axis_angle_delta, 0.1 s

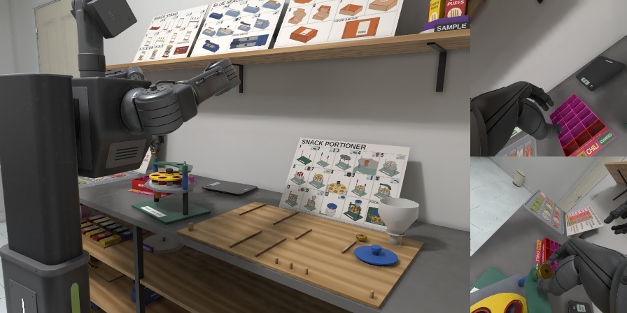R 446 176 214, 0 0 -100, 40 92 0, 15, tips 13 20 104, 13 57 105, 5 38 53, -8 36 47, -18 35 43. L 563 278 332, 0 0 -100, -100 0 0, 32, tips 12 -17 105, 20 -62 106, 5 -61 105, -8 -34 55, -18 -33 50. Base. Camera -536 -783 420, 85 51 -16, 52 -86 1

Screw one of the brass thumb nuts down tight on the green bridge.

right position: 0.1 0.0 -0.1; rotation: -0.01 0.01 -1.00 8.5; gripper: 0.1; thumb: 0.1 1.1 -0.3; index: 0.1 -1.1 -0.3; middle: 0.0 0.0 0.1; ring: 0.0 0.0 0.0; little: 0.0 0.0 0.0
left position: 0.0 0.0 0.0; rotation: 0.28 -0.96 0.01 0.1; gripper: 3.2; thumb: 0.0 0.0 0.0; middle: 0.0 0.0 0.0; ring: 0.0 0.0 0.0; little: 0.0 0.0 0.0
base: 0.0 0.0 0.0
